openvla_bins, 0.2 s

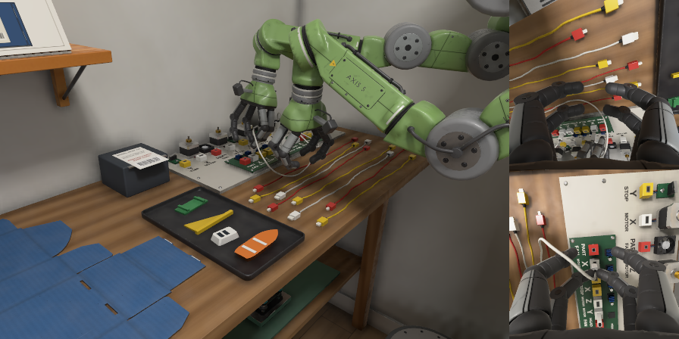R -12 -78 998, -21 94 26, -71 -33 62, 49, tips 18 -31 147, 18 33 147, -18 10 144, -18 -7 143. L 98 -16 842, -3 83 55, -88 25 -41, 27, tips 18 22 131, 18 -22 130, -18 -21 131, -18 21 131. Base. Camera 416, 1 -91 -41

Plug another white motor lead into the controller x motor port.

128 129 129 128 128 128 98 128 128 128 128 128 128 128 128 128 128 128 128 128 128 128 128 128 128 55 128 128 128 128 128 128 128 128 128 128 128 128 128 128 128
